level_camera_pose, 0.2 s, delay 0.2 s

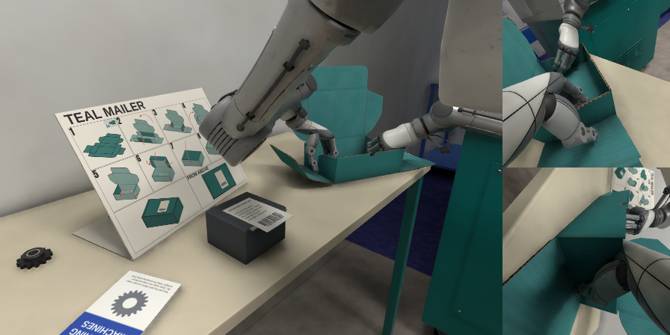R 413 350 1009, -27 67 69, -93 1 -38, 0, tips 18 47 132, 20 60 135, 5 59 135, -12 58 131. L 206 330 870, 10 97 -21, -90 0 -44, 29, tips 15 -26 135, 25 -69 135, 6 -74 135, -12 -70 132. Base. Camera 372, 0 36 93, 100 1 0
R603588502473567569407501462000t500500500i500500500m500500500r500500500 L551582468510597479410500456029t500500500i500500500m500500500r500500500 B500500500

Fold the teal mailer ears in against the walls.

R603589502470563572408500462000t504531483i501479490m501490494r500495498 L549563470504600492409500459036t500502499i500492500m500497500r500492500
